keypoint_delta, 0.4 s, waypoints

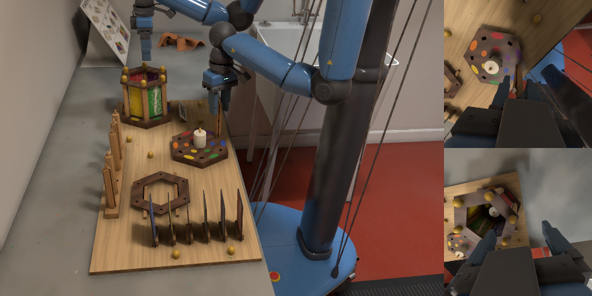R -232 511 1276, 0 100 0, -13 0 99, 94. L 16 586 1036, -1 100 1, 79 0 61, 32. Base. Camera 726, 3 58 82, 100 -4 0

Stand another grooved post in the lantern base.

R500500500 L490438481487502505487499505 B500500500
